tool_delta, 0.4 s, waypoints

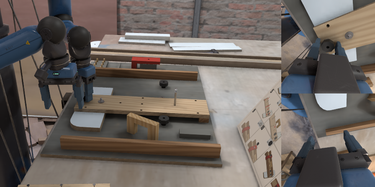R -219 464 825, 6 100 -1, 100 -6 -6, 90. L -200 545 1030, 0 100 0, 82 0 -58, 47. Base. Camera 1411, 1 46 89, 100 -2 0

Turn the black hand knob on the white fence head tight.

L500500500500500467458 B500500500
